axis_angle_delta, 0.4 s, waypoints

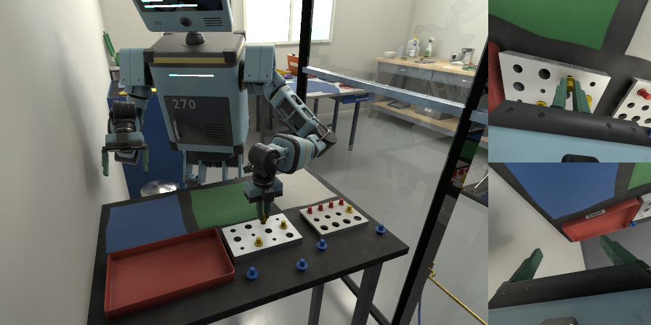R 433 -141 201, 63 22 -75, -34 94 -1, 110. L 419 303 63, -1 0 -100, -50 87 1, 12. Base. Camera 1164 374 629, -88 -15 -45, -17 99 -2

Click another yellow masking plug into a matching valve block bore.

right position: 0.0 0.0 0.0
left position: 0.1 0.1 -1.0; gripper: 0.8
